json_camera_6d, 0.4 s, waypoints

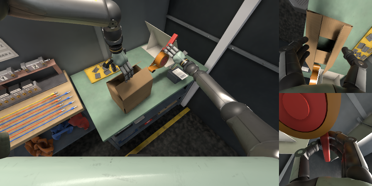R 207 -319 797, -57 -74 37, -50 -4 -86, 15, tips 0 -18 144, 23 15 146, 0 15 146, -23 16 147. L -103 -111 631, 2 59 81, -80 -48 37, 92, tips 0 56 145, 23 -54 147, 0 -54 147, -23 -54 147. Base. Head 0 55. Camera 750, 0 -57 -82
{"right": {"position": [0.207, -0.319, 0.797], "rotation": [-0.651, 0.676, 0.346, -0.502, -0.041, -0.864], "gripper": 0.015, "thumb": [0.000, -0.018, 0.144], "index": [0.023, 0.015, 0.146], "middle": [0.000, 0.015, 0.146], "ring": [-0.023, 0.016, 0.147]}, "left": {"position": [-0.103, -0.111, 0.631], "rotation": [-0.602, 0.654, -0.458, -0.798, -0.476, 0.369], "gripper": 0.092, "thumb": [0.000, 0.056, 0.145], "index": [0.023, -0.054, 0.147], "middle": [0.000, -0.054, 0.147], "ring": [-0.023, -0.054, 0.147]}, "base": [0.000, 0.000, 0.000], "head": [0.000, 0.961]}

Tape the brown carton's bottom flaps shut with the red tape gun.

{"right": {"position": [0.188, -0.308, 0.807], "rotation": [-0.658, 0.674, 0.336, -0.483, -0.035, -0.875], "gripper": 0.001, "thumb": [0.000, 0.015, 0.126], "index": [0.023, -0.004, 0.138], "middle": [0.000, -0.004, 0.137], "ring": [-0.023, -0.003, 0.139]}, "left": {"position": [-0.104, -0.089, 0.661], "rotation": [-0.602, 0.651, -0.462, -0.798, -0.474, 0.372], "gripper": 0.094, "thumb": [0.000, 0.056, 0.145], "index": [0.023, -0.054, 0.147], "middle": [0.000, -0.054, 0.147], "ring": [-0.023, -0.056, 0.147]}, "base": [0.000, 0.000, 0.000], "head": [0.001, 0.961]}
